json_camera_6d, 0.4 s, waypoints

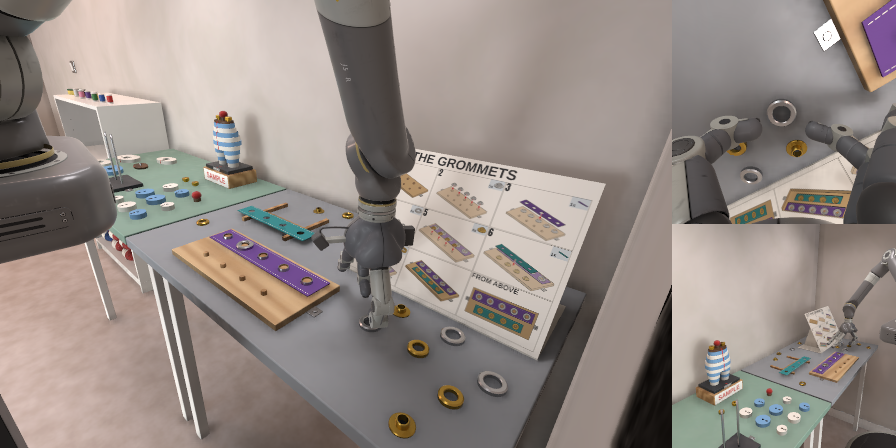R 60 145 637, -2 91 42, -14 -42 90, 47, tips 0 -36 158, 30 122 160, 0 34 160, -30 125 157. Camera 435, 1 -91 -41
{"arm": {"position": [0.060, 0.145, 0.637], "rotation": [-0.990, 0.040, -0.136, -0.141, -0.415, 0.899], "gripper": 0.047, "thumb": [0.000, -0.036, 0.158], "index": [0.030, 0.122, 0.160], "middle": [0.000, 0.034, 0.160], "ring": [-0.030, 0.125, 0.157]}}

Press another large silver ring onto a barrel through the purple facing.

{"arm": {"position": [0.063, 0.153, 0.638], "rotation": [-0.985, 0.057, -0.163, -0.172, -0.413, 0.894], "gripper": 0.047, "thumb": [0.000, -0.036, 0.158], "index": [0.030, 0.125, 0.156], "middle": [0.000, 0.034, 0.160], "ring": [-0.030, 0.124, 0.157]}}
